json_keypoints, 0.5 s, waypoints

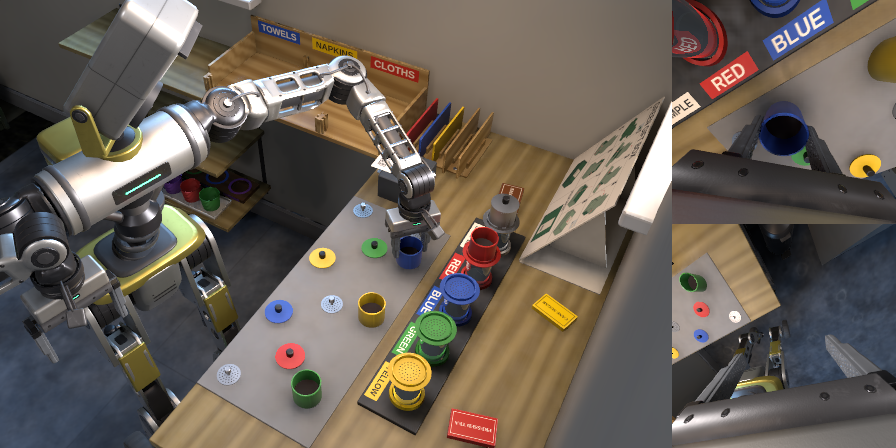R 287 -227 349, 0 0 -100, 0 -100 0, 110. L 375 455 66, 0 0 -100, -47 -88 0, 57. Base. Camera 994 -350 1209, -50 47 -73, 69 72 -2
{"right": {"points": [287.3, -227.2, 468.5, 287.3, -162.2, 348.5, 287.3, -292.2, 348.5]}, "left": {"points": [374.8, 455.6, 185.6, 356.6, 421.5, 65.6, 392.8, 489.4, 65.6]}, "base": [0.0, 0.0, 0.000]}

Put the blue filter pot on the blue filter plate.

{"right": {"points": [287.5, -227.5, 468.2, 287.5, -162.5, 348.2, 287.5, -292.5, 348.2]}, "left": {"points": [445.3, 442.8, 265.6, 429.1, 411.2, 145.6, 462.2, 473.9, 145.6]}, "base": [-0.4, -0.1, 0.000]}
